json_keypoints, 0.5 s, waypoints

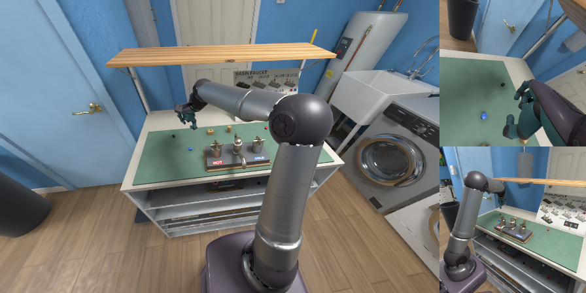R 593 219 142, -1 0 -100, 74 67 -1, 21, tips 16 22 107, 17 73 107, 6 44 74, -10 40 65, -21 39 59. Base. Head -7 46. Camera 22 143 580, 69 -9 -72, -13 -99 0
{"arm": {"points": [593.7, 218.9, 261.9, 577.4, 205.4, 142.0, 608.0, 232.8, 141.8], "thumb": [16.4, 22.2, 106.6], "index": [16.7, 72.8, 107.2], "middle": [6.4, 43.8, 73.8], "ring": [-9.8, 40.3, 65.4], "little": [-21.2, 39.3, 59.3]}, "base": [0.0, 0.0, 0.000], "head": [-0.130, 0.800]}

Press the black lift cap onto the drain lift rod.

{"arm": {"points": [676.4, 315.9, 188.7, 663.3, 304.5, 68.7, 689.5, 327.0, 68.7], "thumb": [17.0, 25.7, 106.0], "index": [17.5, 66.4, 106.9], "middle": [6.3, 42.8, 74.2], "ring": [-9.8, 40.3, 65.3], "little": [-21.3, 39.5, 59.2]}, "base": [0.0, -0.1, 0.000]}
